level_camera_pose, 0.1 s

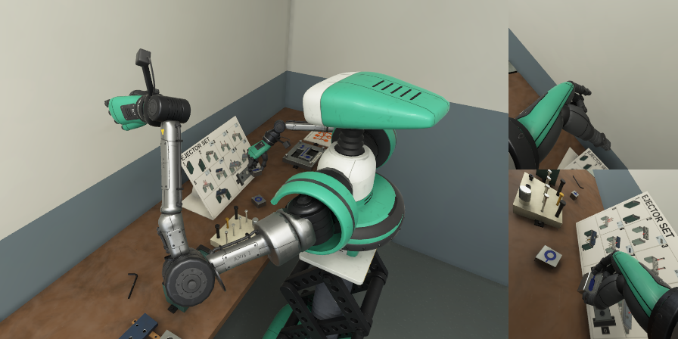R 10 832 1184, -6 100 6, -90 -3 -44, 25, tips 15 19 124, 15 73 125, 6 45 62, -10 43 56, -22 41 51. L -301 310 744, -17 21 96, 96 -18 21, 72, tips 15 12 123, 16 -106 124, 6 -43 75, -10 -40 66, -21 -39 60. Base. Camera 1789, 0 57 82, 100 0 0
R503708546494600506410497456025t500500500i500500500m500500500r500500500l500500500 L425577436483521596596482521072t500500500i500500500m500500500r500500500l500500500 B500500500

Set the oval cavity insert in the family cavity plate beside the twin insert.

R513708558495600507405497470010t501514497i502486498r500499500l501500500 L425577436483521596596482521071
